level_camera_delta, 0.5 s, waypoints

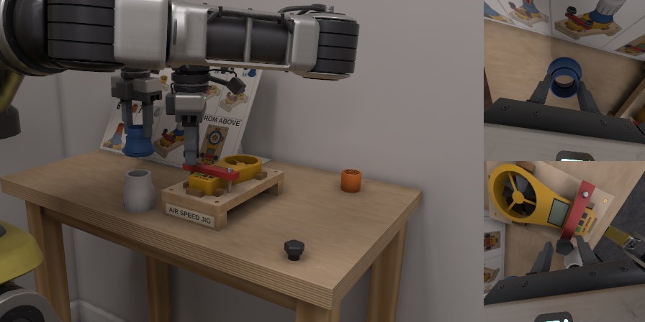R -89 263 885, 0 100 0, 1 0 -100, 46. L -232 269 1090, 0 100 0, 84 0 -55, 49. Base. Camera 369, 0 30 95, 100 -1 0

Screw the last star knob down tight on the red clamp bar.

R505470495500489500500 L501501500500500499490 B500500500
